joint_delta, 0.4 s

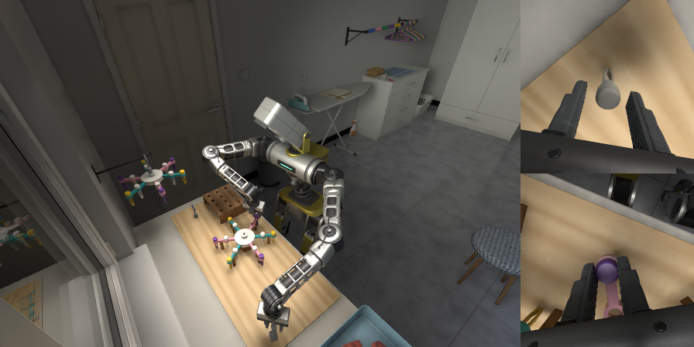R joints 97 23 -120 126 -87 70 71, 245 -96 104, -20 -14 -97, -47 88 -3, 22. L joints 82 38 -99 46 95 -76 -139, 572 369 91, 0 0 -100, 54 -84 0, 42. Torso joints 455. Base. Camera 855 687 1113, -52 -62 -59, -74 67 -6

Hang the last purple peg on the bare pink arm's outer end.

R501500501501501501500514 L500500500500500500500474
